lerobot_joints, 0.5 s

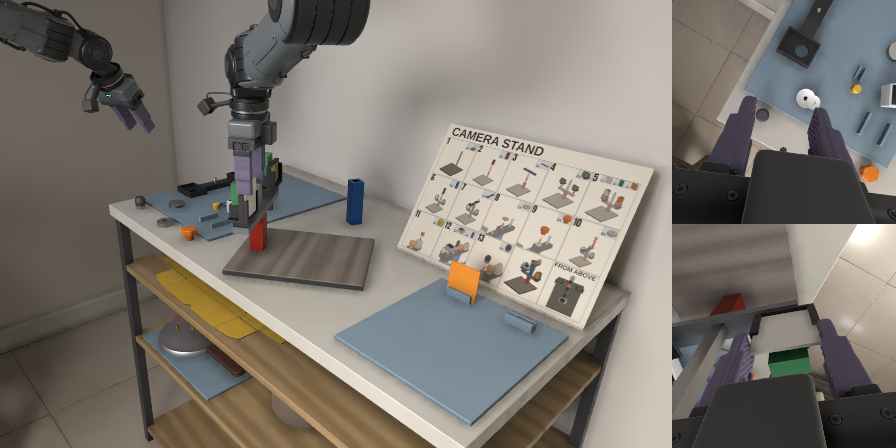R joints -27 26 -42 114 0 -77 122, 148 -120 192, 0 1 -100, -96 -29 0, 60. L joints -41 16 0 114 -6 -40 19, 289 300 218, 53 0 -85, 0 -100 0, 48. Torso joints 760. Base. Camera -615 -669 511, 83 40 -39, 45 -89 4
{"right_j1.pos": -27.0, "right_j2.pos": 26.3, "right_j3.pos": -41.6, "right_j4.pos": 113.7, "right_j5.pos": -0.4, "right_j6.pos": -76.7, "right_j7.pos": 121.5, "right_grip.pos": 64, "left_j1.pos": -41.3, "left_j2.pos": 16.3, "left_j3.pos": -0.2, "left_j4.pos": 114.0, "left_j5.pos": -5.5, "left_j6.pos": -40.0, "left_j7.pos": 19.4, "left_grip.pos": 51, "t1.pos": 760.5, "forward.pos": 0.0, "left.pos": 0.0, "turn_left.pos": 0.0}

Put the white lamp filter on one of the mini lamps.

{"right_j1.pos": -27.0, "right_j2.pos": 26.1, "right_j3.pos": -41.5, "right_j4.pos": 113.6, "right_j5.pos": -0.4, "right_j6.pos": -76.6, "right_j7.pos": 121.4, "right_grip.pos": 76, "left_j1.pos": -41.3, "left_j2.pos": 16.3, "left_j3.pos": -0.2, "left_j4.pos": 114.0, "left_j5.pos": -5.5, "left_j6.pos": -40.0, "left_j7.pos": 19.4, "left_grip.pos": 51, "t1.pos": 760.4, "forward.pos": 0.0, "left.pos": 0.1, "turn_left.pos": 0.0}
